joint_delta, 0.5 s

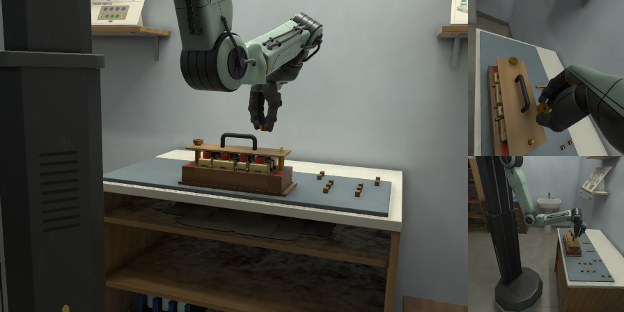R joints -20 12 97 33 -90 -57, 505 282 181, 0 1 -100, 12 99 1, 19, tips 19 35 149, 31 73 150, 8 72 150, -13 51 68. Torso joints 807. Base. Camera -251 -663 327, 56 80 -19, 82 -57 3

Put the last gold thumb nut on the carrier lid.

R571520427533458353485t502517495i499493498m500491496r500500500 B500500500
